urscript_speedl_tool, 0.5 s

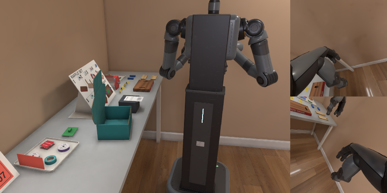R 566 469 1701, -1 100 0, -37 -1 93, 50, tips 17 14 124, 27 80 125, 6 80 124, -13 40 67. L 332 414 1848, 1 100 1, 18 1 -98, 69, tips 17 -4 123, 27 -89 124, 6 -90 125, -13 -40 66. Base. Camera 622, -1 36 93, 100 2 0

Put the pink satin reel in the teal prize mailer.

speedl(in_tool([0.000, 0.001, -0.001, 0.00, 0.00, 0.00]), a=5) # right
rq_move(121) # right
set_thumb([0.000, 0.000, 0.000]) # right
set_index([0.000, 0.000, 0.000]) # right
set_middle([0.000, 0.000, 0.000]) # right
set_ring([0.000, 0.000, 0.000]) # right
speedl(in_tool([-0.002, -0.001, 0.000, 0.00, 0.00, 0.00]), a=5) # left
rq_move(70) # left
set_thumb([0.000, 0.000, 0.000]) # left
set_index([0.000, 0.000, 0.000]) # left
set_middle([0.000, 0.000, 0.000]) # left
set_ring([0.000, 0.000, 0.000]) # left
set_base([0.242, 0.036, 0.608])
